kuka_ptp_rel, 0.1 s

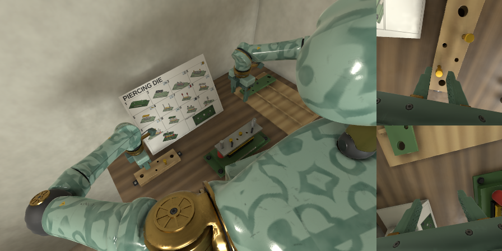R joints 88 22 -103 66 -115 88 -86, 564 -159 115, 0 0 -100, -97 -26 0, 68. L joints 68 61 -88 101 98 -85 -8, 426 338 59, 0 0 -100, -97 -26 0, 28. Torso joints 389. Base. Camera -12 215 779, 60 -12 -79, -33 -94 -12

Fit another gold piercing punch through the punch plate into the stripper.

L: PTP_REL {A1 -0.24, A2 -0.03, A3 -0.06, A4 -0.07, A5 -0.29, A6 0.31, A7 -0.09}
